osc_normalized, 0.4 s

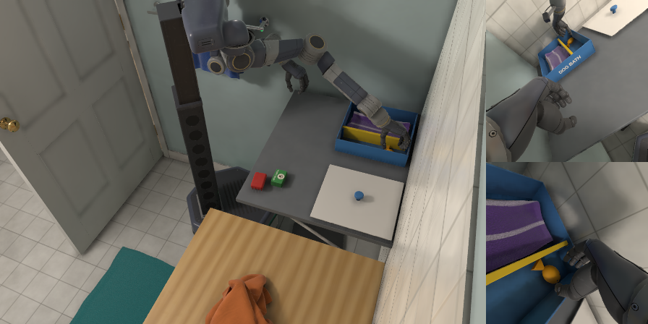R 638 -440 70, 0 -19 -98, 99 -14 3, 48, tips 15 15 125, 21 78 126, 4 78 125, -12 79 121, -28 81 109. L 366 -38 123, 0 -9 -100, -73 68 -7, 26, tips 15 -26 124, 21 -68 125, 4 -68 125, -13 -68 122, -27 -70 109. Base. Camera -143 -1449 1275, 11 67 -73, 97 -24 -7

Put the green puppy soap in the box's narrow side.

[-0.443, 0.045, 0.198, 0.034, -0.032, -0.211, 0.00, 0.000, 0.000, 0.000, 0.000, 0.000, 0.000, 0.000, 0.000, 0.000, 0.000, 0.000, 0.000, 0.000, 0.000, 0.000, 0.000, 0.000, 0.000, 0.000, 0.000, 0.000, 0.46, 0.000, 0.000, 0.000, 0.000, 0.000, 0.000, 0.000, 0.000, 0.000, 0.000, 0.000, 0.000, 0.000, 0.000, 0.000, 0.000, 0.000, 0.000]
